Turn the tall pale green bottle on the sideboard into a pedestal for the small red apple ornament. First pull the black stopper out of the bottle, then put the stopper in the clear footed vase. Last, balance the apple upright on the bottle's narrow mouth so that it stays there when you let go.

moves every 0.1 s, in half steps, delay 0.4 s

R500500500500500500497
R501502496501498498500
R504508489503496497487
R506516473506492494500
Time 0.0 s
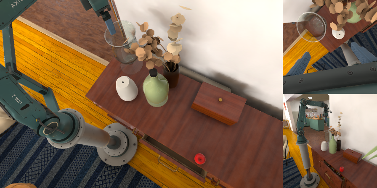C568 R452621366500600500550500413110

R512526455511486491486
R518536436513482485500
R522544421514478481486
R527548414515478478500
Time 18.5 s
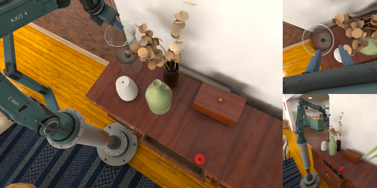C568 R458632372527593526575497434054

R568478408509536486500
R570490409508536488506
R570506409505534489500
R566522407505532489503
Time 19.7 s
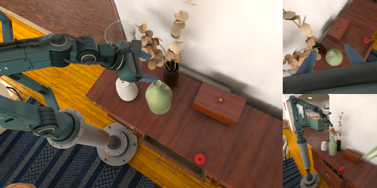C568 R493630319565575514522500402077

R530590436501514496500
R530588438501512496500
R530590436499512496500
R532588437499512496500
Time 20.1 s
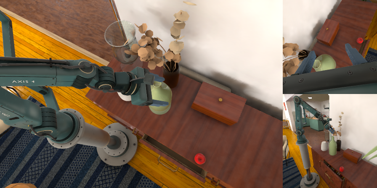C568 R503650302570571505507500400080

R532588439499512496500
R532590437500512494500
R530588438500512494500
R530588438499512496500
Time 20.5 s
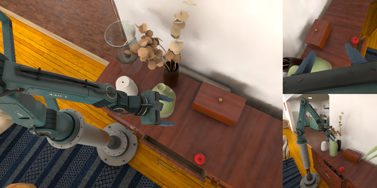C568 R509669289572569499498500400080

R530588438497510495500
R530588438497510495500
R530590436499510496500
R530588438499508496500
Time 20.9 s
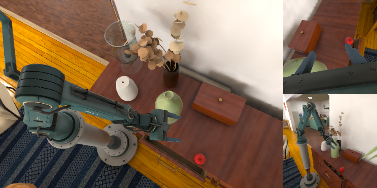C568 R516687276575566493490501401080

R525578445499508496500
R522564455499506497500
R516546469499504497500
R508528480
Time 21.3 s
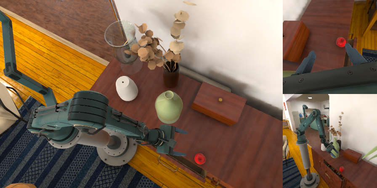C568 R522706263576564487483500401080

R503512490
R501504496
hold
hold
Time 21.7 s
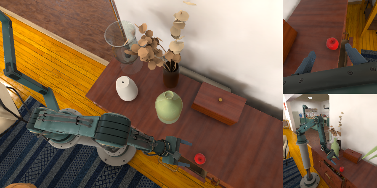C568 R526718255577562484479500402080

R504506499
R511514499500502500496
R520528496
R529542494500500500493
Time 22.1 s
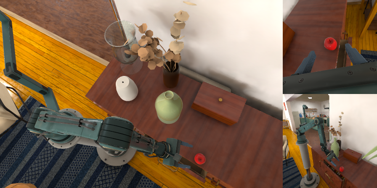C568 R527719254577562484479500402080

R540552492
R547554489
R547548489
R543540490
